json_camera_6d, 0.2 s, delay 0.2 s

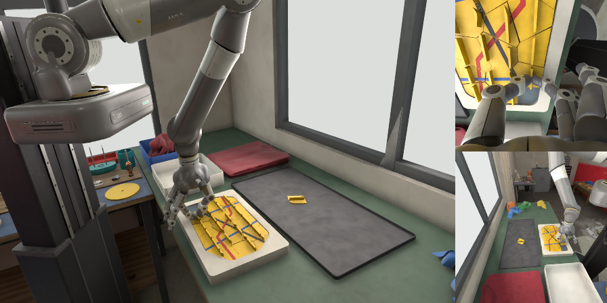R -100 198 922, 9 93 36, -90 23 -37, 0, tips 0 -11 175, 30 95 176, 0 10 177, -30 94 177. Base. Camera 560, -8 -93 -36
{"arm": {"position": [-0.100, 0.198, 0.922], "rotation": [0.425, 0.292, -0.857, -0.901, 0.226, -0.370], "gripper": 0.000, "thumb": [0.000, -0.011, 0.175], "index": [0.030, 0.095, 0.176], "middle": [0.000, 0.010, 0.177], "ring": [-0.030, 0.094, 0.177]}, "base": [0.000, 0.000, 0.000]}

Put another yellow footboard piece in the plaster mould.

{"arm": {"position": [-0.099, 0.199, 0.922], "rotation": [0.425, 0.292, -0.857, -0.901, 0.227, -0.370], "gripper": 0.000, "thumb": [0.000, 0.003, 0.168], "index": [0.030, 0.094, 0.176], "middle": [0.000, -0.012, 0.166], "ring": [-0.030, 0.094, 0.177]}, "base": [0.000, 0.000, 0.000]}
